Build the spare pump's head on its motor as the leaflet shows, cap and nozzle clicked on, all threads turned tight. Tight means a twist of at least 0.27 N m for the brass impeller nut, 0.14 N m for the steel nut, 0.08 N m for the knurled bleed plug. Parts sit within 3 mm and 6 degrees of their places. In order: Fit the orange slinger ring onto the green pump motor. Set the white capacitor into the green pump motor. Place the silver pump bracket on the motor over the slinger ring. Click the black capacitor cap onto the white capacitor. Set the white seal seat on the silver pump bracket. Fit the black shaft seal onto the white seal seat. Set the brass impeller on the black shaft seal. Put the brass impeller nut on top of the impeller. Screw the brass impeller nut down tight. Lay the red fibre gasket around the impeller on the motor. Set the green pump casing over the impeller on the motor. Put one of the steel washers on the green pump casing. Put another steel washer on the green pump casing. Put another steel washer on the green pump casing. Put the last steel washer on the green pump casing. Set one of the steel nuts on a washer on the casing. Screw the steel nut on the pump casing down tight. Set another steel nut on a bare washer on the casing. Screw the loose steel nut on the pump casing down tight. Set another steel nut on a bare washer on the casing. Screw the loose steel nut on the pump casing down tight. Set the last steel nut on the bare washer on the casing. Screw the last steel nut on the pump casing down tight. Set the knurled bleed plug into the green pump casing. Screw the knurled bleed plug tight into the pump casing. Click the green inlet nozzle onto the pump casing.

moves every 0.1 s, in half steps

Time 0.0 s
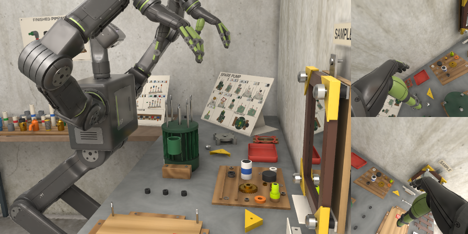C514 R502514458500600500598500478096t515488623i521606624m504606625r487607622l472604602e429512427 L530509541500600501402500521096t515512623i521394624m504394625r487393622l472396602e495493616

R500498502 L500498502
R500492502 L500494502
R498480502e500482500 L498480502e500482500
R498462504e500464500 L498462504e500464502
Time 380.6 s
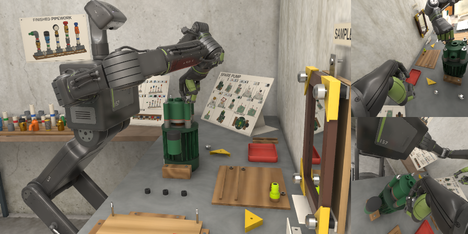C514 R508558519496600507458492590002t518535606i518559609m507545563r490542557l478541551e467519448 L537536595491597477443514581008t518470606i518436608m506456574r490460566l478461560e488533676

R496500498500562500500r500501499e450484461
R496498498502548500500
R496500500502520500500
R498500500t504521486i505478483
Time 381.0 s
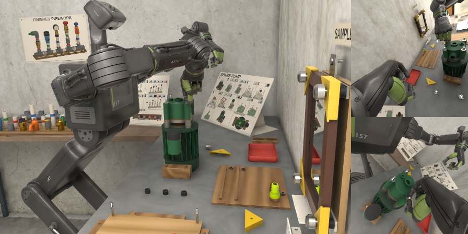C514 R508558518498600508487492599002t516535606i518559609m507545562r490542556l478541551e460517442 L536536595491597477443514581008t518470606i518436608m506456574r490460566l478461560e488533676

hold
R498500500500506500500
R498500498500536500500
R498500498500562500500e449470475
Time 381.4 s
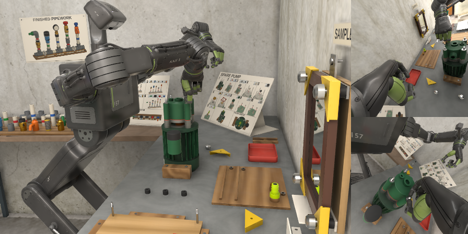C514 R508558518498600508491492599002t516535606i518559609m507545562r490542556l478541551e458516441 L537536595491597477443514581008t518470606i518436608m506456574r490460566l478461560e488533676

R496500498500548498500
R496500500500520498500
R498500500
hold
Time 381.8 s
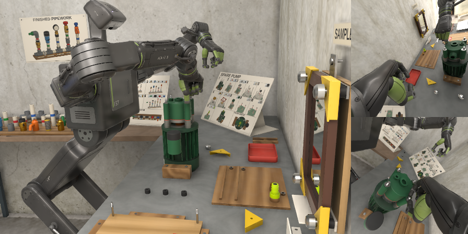C514 R508558518501600507519492598002t514535606i518558609m507545562r490542556l478541551e452512439 L536536595491597477443514581008t518470606i518436608m506456574r490460566l478461560e488533676

Rt506517490i504483488
R498498500t502506497i501494496
Rt500499500i500501500
Rt500496501i500503500
Rt500496500i500505501
hold
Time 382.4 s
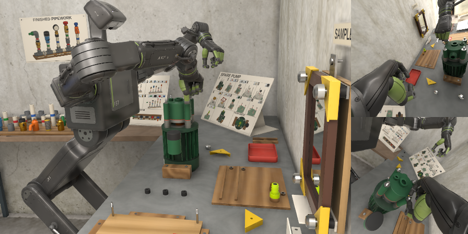C514 R509558518501600508519492598007t514531607i518561609m507545562r490542556l478541551e452512439 L537536595491597477443514581008t518470606i518436608m506456574r490460566l478461560e488533676

Ri499503500m500499502r500499501l500499501
Rt502501500m500499506r500497503l501498503
R498498498500494500500i500500499r500498506l501498505
R498496498494472500500t502501500m500500506
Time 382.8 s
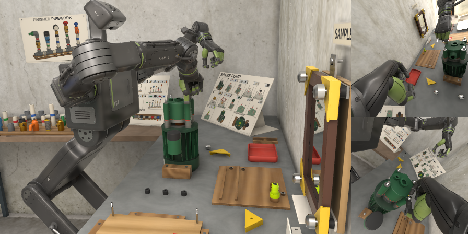C514 R508558518501600507515493599008t516531607i518564608m507544568r490540560l479539555e453512439 L536536595491597477443514581008t518470606i518436608m506456574r490460566l478461560e488533676

R498494500490448501500t502500500m500500506r500500503
R498496502492436500500r500500502l500500502e554514535
R498498500498438500500m499500504r500500502
R498498498500462500500l500500502
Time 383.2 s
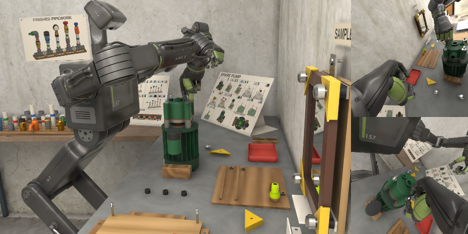C514 R508558519498600503472497596008t517531607i518563608m506544574r490540563l479539557e463516445 L537537595491597477443514581008t518470606i518436608m506456574r490460566l478461560e488533676

Rr500500502l500500502
R496498498500498500500r500500502
hold
Rr500500501
hold
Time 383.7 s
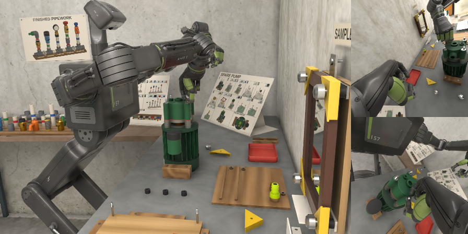C514 R508558518498600503470497595008t517531607i518563608m506544574r490540565l478539559e464516446 L536536595491597477443514581008t518470606i518436608m506456574r490460566l478461560e488533676

hold
R498502498
R498504498t500505500i500495500
hold
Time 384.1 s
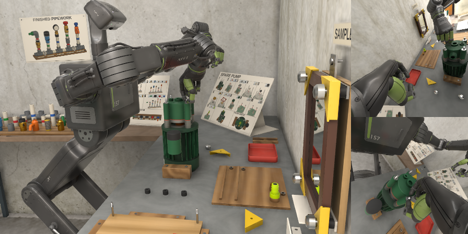C514 R508558518498600503470497595008t517531607i518563608m506544574r490540565l478539559e465517446 L537536595491597477443514581008t518470606i518436608m506456574r490460566l478461560e488533676

Ri500495500
Rt500498500i500494500
Rt501501498i501496497
Rt502511493i503488492m501500497r500501498l500500498
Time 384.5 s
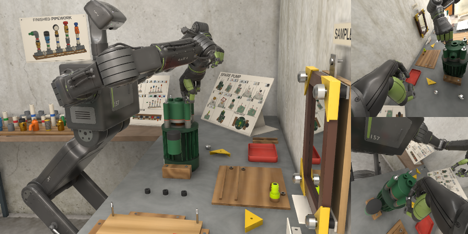C514 R508558519498600503470497595002t517534606i518558609m506544574r490540566l479539559e465517446 L536536595491597477443514581008t518470606i518436608m506456574r490460566l478461560e488533676

Rt503520488i505481486r500500497l501500497
Rt503522487i504479485m500500497
Rm500500497r500500497l501501497
Rt503522486i504478484m500500497r500500497
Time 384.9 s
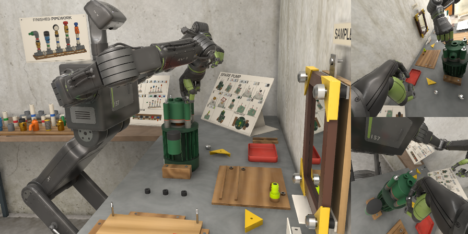C514 R508558518498600503470497595001t517535606i519558609m506544571r491540562l479539556e465517446 L536536595491597477443514581008t518470606i518436608m506456574r490460566l478461560e488533676

Rm500500497l500500498
Rm500500497r500500497l500500498
hold
R498500498500506498500m500500497r499501497l500501498
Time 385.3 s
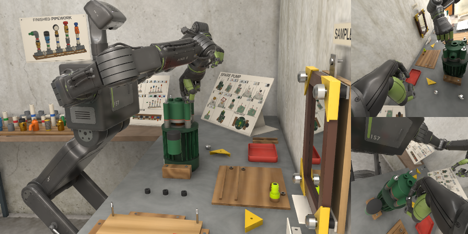C514 R508558518498600503470497595001t517535606i519558609m506544567r491540559l479540553e465517446 L536536595491597477443514581008t518470606i518436608m506456574r490460566l478461560e488533676

R498500498500534498500e473484483
R498500498500558500500m500500497
R498500498500544500500
Rm500501498r500501499l500501499
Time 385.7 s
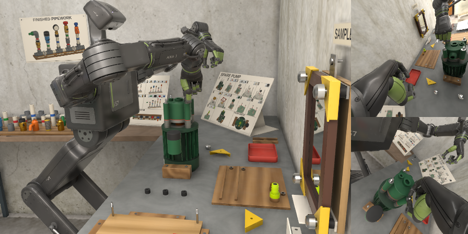C514 R508558518499600502499498600002t515535607i519558609m506544564r490541557l479541552e458514442 L536536595491597477443514581008t518470606i518436608m506456574r490460566l478461560e488533676

hold
R500500500502502500500
hold
Rt506522485r500501499
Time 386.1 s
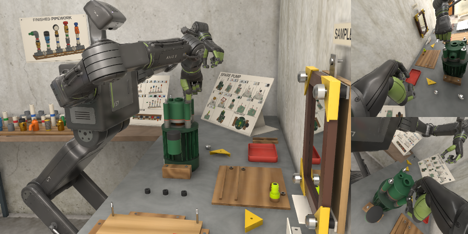C514 R508558518499600503499497600002t515535607i519558609m506545563r490542556l478542551e458514442 L536536595491597477443514581008t518470606i518436608m506456574r490460566l478461560e488533676

R500500500500504500500t507523484i505477482
R500500500500524500500
R500500498500542500500t507524483i505476481e469476488
R500500498500532500500
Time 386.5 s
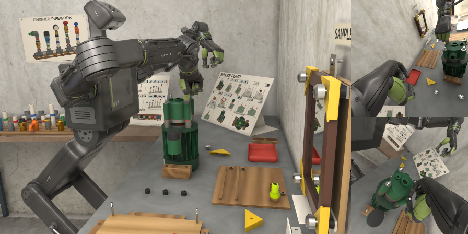C514 R508558518500600502518498598002t515534607i519558609m506545563r490543556l478542551e454511441 L536536595491597477443514581008t518470606i518436608m506456574r490460566l478461560e488533676

hold
hold
hold
R500500498500534500500
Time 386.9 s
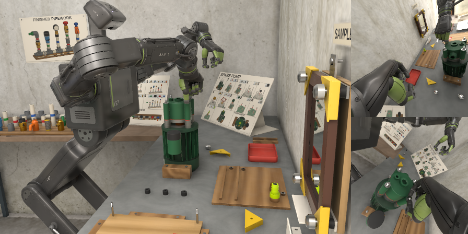C514 R508558518499600502522498598002t515534607i519558609m506545563r490543556l478542551e454510440 L536536595491597477443514581008t518470606i518436608m506456574r490460566l478461560e488533676

R500500498500560498500e458456496
R500500498502546498500
hold
hold
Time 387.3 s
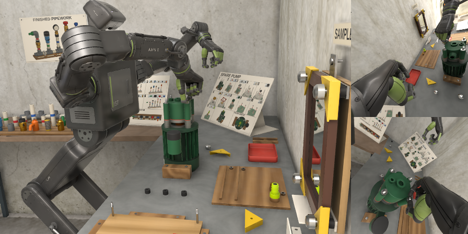C514 R508558518501600503546497589002t513534607i519558609m506545563r490543556l478542551e448505440 L536536595491597477443514581008t518470606i518436608m506456574r490460566l478461560e488533676

R502500498500502500500t510525482i505476481
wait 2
Rt508520488i503481487
Rt503507496i501493496
Rt500499500i500501500
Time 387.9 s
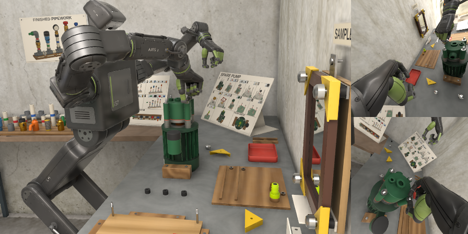C514 R508558518501600503547497588002t513534607i519558609m506545563r490543556l478542551e448504440 L536536595491597477443514581008t518470606i518436608m506456574r490460566l478461560e488533676

Rt500496500i500503500
Rt499495500i499505500
hold
Rt501499500i499504500m500499503r500499502l500499502
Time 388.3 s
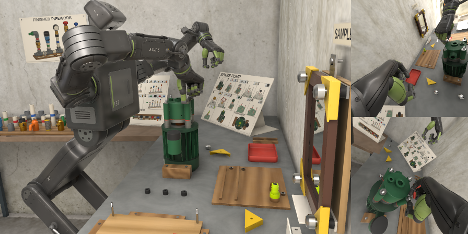C514 R509558518501600503547497588009t512530607i519562609m506545563r490543556l478542551e448504440 L537536595491597477443514581008t518470606i518436608m506456574r490460566l478461560e488533676

Rt503501500i499501499m500500506r500499504l500499503
R496496498t504501500m500500506r500497505l501497504
R498482498m500500506r500499506l501499505
R502470494500502500500t502499500i500501500m500499505
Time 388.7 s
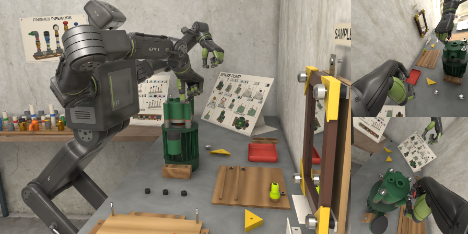C514 R509557518501600503547497588009t516530607i518563608m506545569r490540561l479539555e447504440 L537536595491597477443514581008t518470606i518436608m506456574r490460566l478461560e488533676

R527486477500512500500m500499505r500500504l500500503
R554514455498522500500t501499500e504502502
R573544440498532500500r500500502l500500502e510506503
R581560436500540500500i500500499e516510505
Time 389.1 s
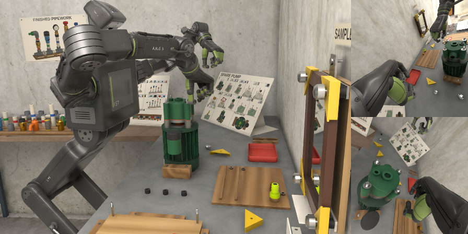C514 R516558512501600501557498582010t517529607i518565608m506543574r490540565l478539558e448504440 L536536595491597477443514581008t518470606i518436608m506456574r490460566l478461560e488533676

R581568436500544500500e525510509
R582570433498548500500e529506514
R582568433498552500500e535502522
R582568433500552500500e541514522
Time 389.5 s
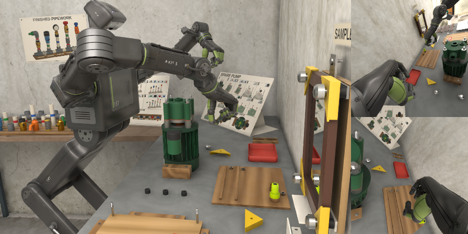C514 R534573497500600500581500559010t517529607i518565608m506544574r490540566l478539559e455506443 L537536595491597477443514581008t518470606i518436608m506456574r490460566l478461560e488533676

R582568433500552498500e547532519
R582568433498552500500e549544519
R584570433498552500500e553554523
R584568433500548500500e556558529
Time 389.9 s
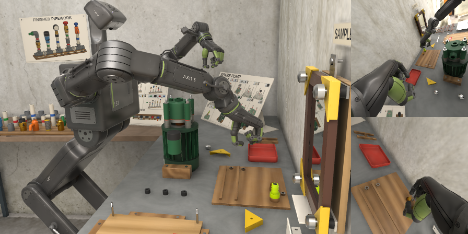C514 R552588483499600499597501524010t517529607i518565608m506544574r490540566l478539559e465515447 L537536595491597477443514581008t518470606i518436608m506456574r490460566l478461560e488533676

R582570433500546500500e558560539
R581568437498542498500
R567562446498534498500
R552556457500524498500
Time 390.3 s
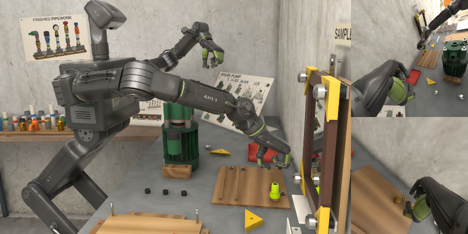C514 R569603469498600499600502493010t517529607i518565608m506544574r490540566l478539559e477529456 L537536595491597477443514581008t518470606i518436608m506456574r490460566l478461560e488533676

R531546474500514498500
R511536489
R502518498
hold
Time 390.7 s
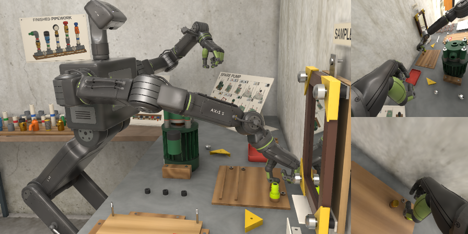C514 R575612464499600499599501484010t517529607i518565608m506544574r490540566l478539559e480537460 L537536595491597477443514581008t518470606i518436608m506456574r490460566l478461560e488533676

hold
hold
hold
R498512500
R498524500
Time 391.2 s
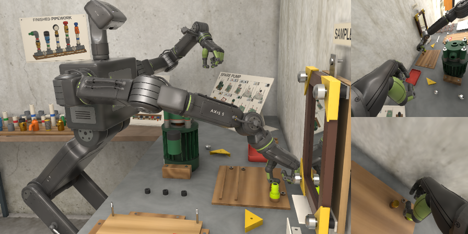C514 R575612464499600499599501484010t517529607i518565608m506544574r490540566l478539559e480538460 L537536595491597477443514581008t518470606i518436608m506456574r490460566l478461560e488533676

R498532498
R498532498500500500500
R498530500
R498522502
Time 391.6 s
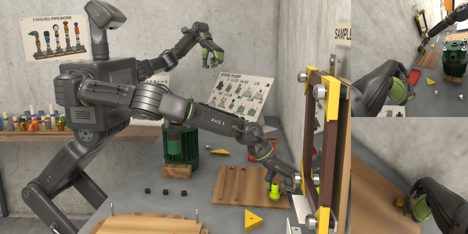C514 R575620464499600499599501484010t517529607i518565608m506544574r490540566l478539559e481543462 L537536595491597477443514581008t518470606i518436608m506456574r490460566l478461560e488533676

R496512500
hold
hold
R498500498t500505500i500495500
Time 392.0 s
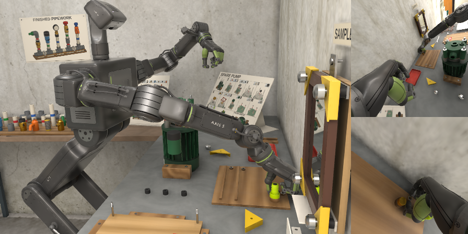C514 R575622465499600499599501484009t517530606i518565608m506544574r490540566l478539559e481544462 L536536595491597477443514581008t518470606i518436608m506456574r490460566l478461560e488533676

hold
Ri499500500
Ri500501499
hold
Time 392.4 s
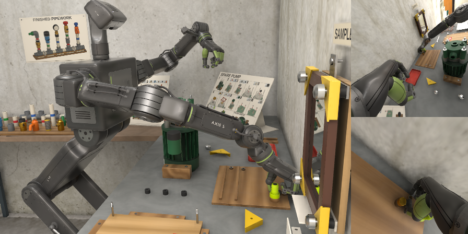C514 R575622464499600499599501484004t517535606i518564608m506544574r490540566l478539559e481544462 L537536595491597477443514581008t518470606i518436608m506456574r490460566l478461560e488533676

hold
Rt500497500i500498499
Rt501499499i501495498m500500498r500500499l501500499
Rt501502499i501493498m500500497r500500497l501500497
Rt501503499i501494498m500500497
Rt500504499i501494498m500500497r500500497
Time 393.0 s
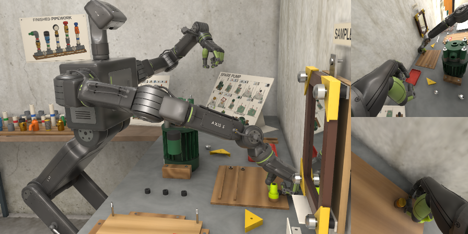C514 R575622464499600499599501484002t518535605i518561607m506543571r490540563l479540557e481544462 L537536595491597477443514581008t518470606i518436608m506456574r490460566l478461560e488533676

Rm500500497r500500497l500500498
Rt500503499m500500497l500500498
Rt500504499i501495498m500500497r500500497l500500498
Rm500500497r500500497l500501498
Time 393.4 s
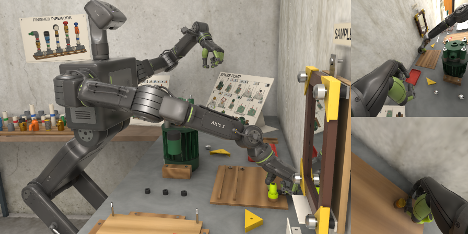C514 R575622464499600499599501484001t518536605i518560607m507544568r490540560l479540555e481544462 L536536595491597477443514581008t518470606i518436608m506456574r490460566l478461560e488533676

R498496498m500500497l500501498
R498490498i501495498m500500497r500501497l500501498e502490502
R498482498
R498474500
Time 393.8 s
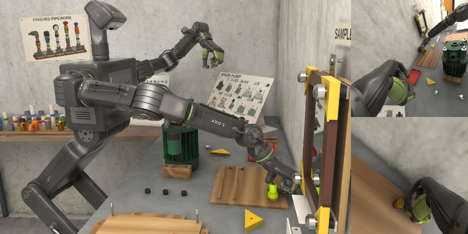C514 R575620464499600498599501484001t518536605i519560607m507544564r490541557l478541552e481542462 L537537595491597477443514581008t518470606i518436608m506456574r490460566l478461560e488533676

R496466502t501505498i501494498m500501498r499501499l500501499
R487450511
R473432521498500500500e483442475
R456416538496500500500m500501500r500502499e474428469
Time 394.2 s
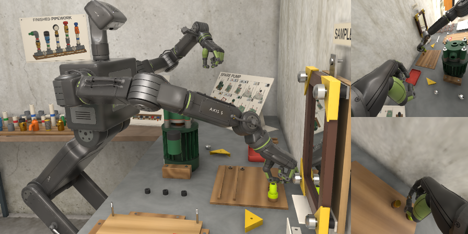C514 R573610467499600498599501484001t518536605i519560608m507545562r490542556l478542551e479533458 L537536595491597477443514581008t518470606i518436608m506456574r490460566l478461560e488533676

R441408551496500502500e468420472
R435408558496500502500e467430476
R433408560494500502500
R435410558494500502500
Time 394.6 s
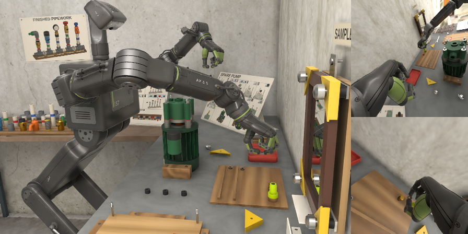C514 R560591478499600494599500484002t518536606i519560608m507545563r490543556l478542551e471517453 L536536595491597477443514581008t518470606i518436608m506456574r490460566l478461560e488533676

R435410558494500502500
R433410560494502502500e472430510
R433410558494502502500e475430517
R433410560492500502500e473432523
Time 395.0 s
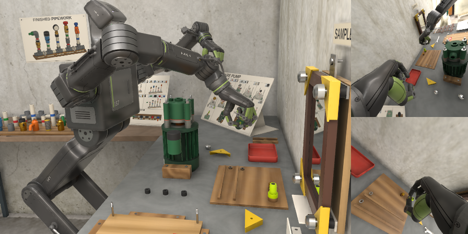C514 R547572491498599489598500482002t518536606i519560608m507545563r490543556l478542551e465502454 L537536595491597477443514581008t518470606i518436608m506456574r490460566l478461560e488533676

R431416562492500502500e475438527
R426424568494500504500e478442531
R422432572494502504500e478442537
R416448575492502502500e482446545
